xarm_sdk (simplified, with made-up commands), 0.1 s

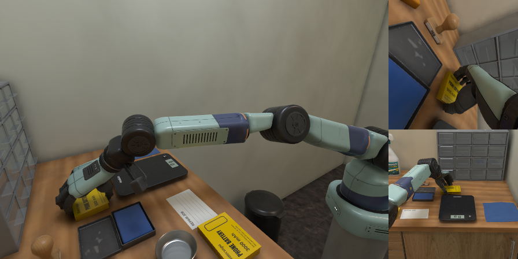R 833 353 15, 35 -29 -89, 69 72 4, 71, tips 14 4 124, 21 90 125, 4 92 125, -12 84 122, -27 86 109. Camera 474 701 368, 21 -91 -35, -98 -22 -1
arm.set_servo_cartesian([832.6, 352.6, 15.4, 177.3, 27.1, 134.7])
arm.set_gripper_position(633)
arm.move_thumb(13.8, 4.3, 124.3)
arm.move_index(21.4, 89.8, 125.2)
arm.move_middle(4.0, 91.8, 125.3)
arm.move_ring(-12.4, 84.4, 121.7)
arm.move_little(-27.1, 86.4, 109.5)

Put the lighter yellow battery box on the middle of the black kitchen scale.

arm.set_servo_cartesian([827.2, 342.9, 48.2, 177.1, 27.0, 134.6])
arm.set_gripper_position(503)
arm.move_thumb(15.7, 18.2, 124.4)
arm.move_index(21.2, 80.0, 125.2)
arm.move_middle(4.0, 85.9, 125.0)
arm.move_ring(-12.4, 84.2, 121.7)
arm.move_little(-27.0, 87.3, 109.5)
